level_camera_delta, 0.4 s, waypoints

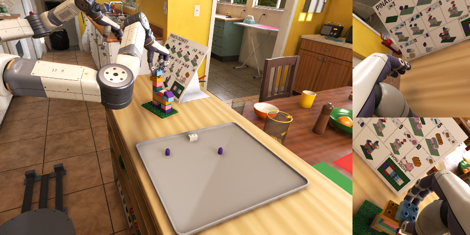R -70 309 948, 1 100 1, 73 -1 68, 27, tips 14 25 124, 23 66 125, 6 67 125, -10 43 55, -22 42 51. L -291 247 1106, 0 100 0, -69 0 -72, 96, tips 15 12 123, 21 -106 124, 4 -106 125, -13 -107 122, -28 -104 102. Camera 495, 2 50 87, 100 -4 0

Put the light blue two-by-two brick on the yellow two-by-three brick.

R499509502500504501485t501514497i499493498m500493498r500500500l500500500 L500500500
